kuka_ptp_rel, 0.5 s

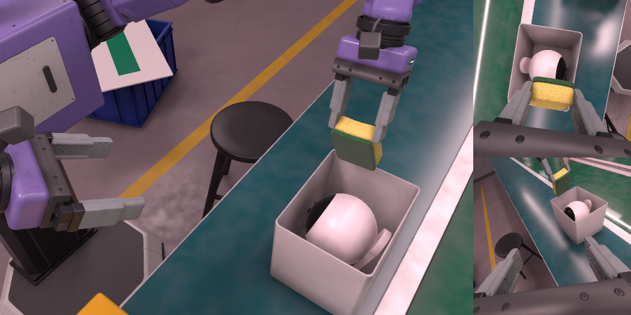R joints 136 63 67 116 127 48 -35, 482 -81 316, 32 81 -49, 91 -40 -7, 94. L joints 121 18 52 33 110 112 -117, 666 215 277, 10 -34 -94, -99 0 -11, 57. Torso joints 591. Camera 803 -276 713, -40 56 -73, 81 58 0

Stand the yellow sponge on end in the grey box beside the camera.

R: PTP_REL {A1 -0.01, A2 -0.06, A3 0.00, A4 -0.03, A5 0.00, A6 -0.02, A7 0.02}
L: PTP_REL {A1 -0.43, A2 -0.21, A3 0.09, A4 -1.03, A5 0.18, A6 0.69, A7 -0.67}
L: GRIP(56.9)
